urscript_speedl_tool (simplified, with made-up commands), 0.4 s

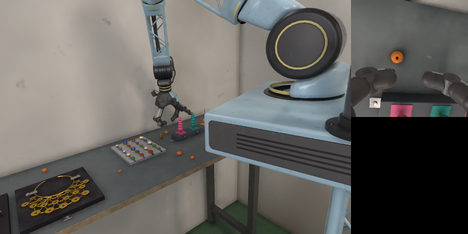R -60 396 1123, 1 98 20, 73 -14 66, 33, tips 0 -29 158, 30 124 157, 0 27 160, -30 124 157. Base. Camera 457, -2 31 95, 100 7 0

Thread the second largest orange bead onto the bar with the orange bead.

speedl(in_tool([0.009, -0.036, 0.065, 0.00, 0.00, 0.00]), a=5)
rq_move(200)
set_thumb([0.000, 0.000, 0.000])
set_index([0.000, 0.000, 0.000])
set_middle([0.000, 0.000, 0.000])
set_ring([0.000, 0.000, 0.000])
set_base([0.000, 0.000, 0.000])
